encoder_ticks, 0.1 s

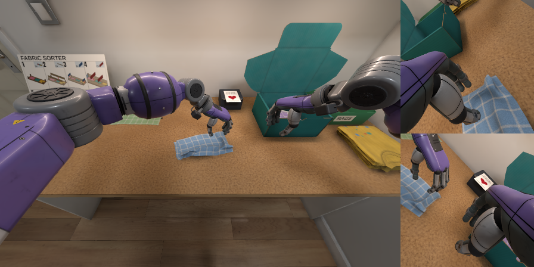R joints 99 73 -62 121 71 -64 28, 504 -249 163, 1 1 -100, 94 34 2, 36, tips 15 22 124, 21 73 125, 4 72 125, -13 73 122. L joints 114 16 -93 72 102 -49 -30, 574 -75 69, 0 -1 -100, -21 98 -1, 44, tips 15 -17 125, 21 -76 126, 4 -76 125, -12 -77 122. Torso joints 362. Base. Head 0 46. Camera 186 0 463, 70 0 -72, 0 -100 0
3175,2884,1339,3421,2856,1315,2368,36,15,22,124,21,73,125,4,72,125,-13,73,122,3343,2232,984,2863,3214,1495,1710,44,15,-17,125,21,-76,126,4,-76,125,-12,-77,122,362,0,0,2048,2048,2570

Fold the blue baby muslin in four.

3175,2883,1339,3422,2856,1314,2368,35,15,21,124,21,73,125,4,72,125,-13,73,122,3310,2185,986,2805,3206,1507,1683,44,15,-17,125,21,-75,126,4,-76,125,-12,-78,122,362,0,0,2048,2048,2572
